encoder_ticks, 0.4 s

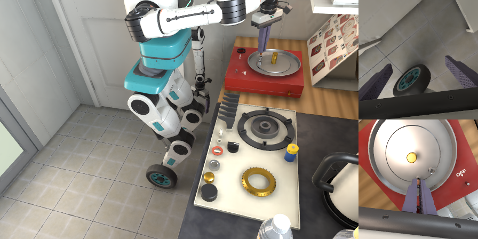R joints 100 -4 -98 70 -77 86 -67, 463 77 917, 0 0 -100, -66 -75 0, 7. L joints 7 20 -98 23 107 -5 52, 100 318 288, -2 -6 -100, 88 -48 1, 128. Torso joints 318. Base. Camera 463 -1016 1512, -27 67 -69, 95 30 -8
3189,2008,933,2844,1168,3023,1291,7,2128,2273,930,2304,3268,1987,2643,128,318,0,0,2048

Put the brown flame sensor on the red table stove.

3177,2009,927,2843,1163,3014,1288,0,2128,2273,930,2305,3268,1988,2644,128,318,0,0,2048
